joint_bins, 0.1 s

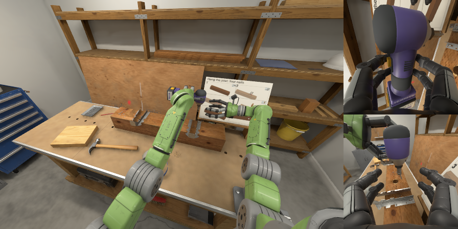R joints 30 32 45 31 120 -116 58, 691 -266 296, 47 87 -17, 87 -48 -5, 82, tips 18 -49 146, 18 49 147, -18 49 147, -18 -49 146. L joints -31 25 62 36 5 -68 32, 746 -145 352, 87 -30 -39, -37 10 -92, 44, tips 19 36 146, 18 -24 145, -18 -25 146, -18 31 145. Torso joints 747. Base. Camera 124 -8 705, 78 -4 -62, -5 -100 0

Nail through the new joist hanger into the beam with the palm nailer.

126 128 126 127 130 132 126 166 128 128 128 128 128 128 128 128 128 128 128 128 129 126 127 128 128 130 127 59 128 128 128 128 128 128 128 128 128 128 128 128 128 128 128 128
